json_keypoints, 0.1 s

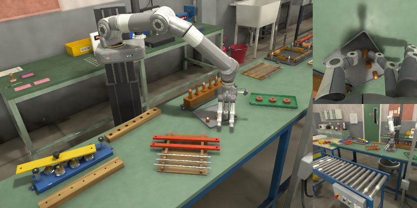R 448 584 30, 0 0 -100, 94 -33 0, 13, tips 0 -19 175, 30 112 167, 0 17 177, -30 115 165. Base. Camera 1590 191 801, -87 2 -50, 7 99 -9
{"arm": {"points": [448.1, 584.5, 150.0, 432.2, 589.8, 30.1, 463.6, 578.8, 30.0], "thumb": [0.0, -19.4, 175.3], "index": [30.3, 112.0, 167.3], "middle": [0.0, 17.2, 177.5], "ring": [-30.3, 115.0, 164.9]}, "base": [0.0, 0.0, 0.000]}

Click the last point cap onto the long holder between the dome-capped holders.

{"arm": {"points": [443.1, 581.3, 167.0, 433.6, 584.4, 47.1, 452.4, 577.8, 47.0], "thumb": [0.0, 5.0, 163.7], "index": [30.3, 105.2, 171.7], "middle": [0.0, -20.3, 156.8], "ring": [-30.3, 107.2, 170.3]}, "base": [0.1, 0.0, 0.000]}
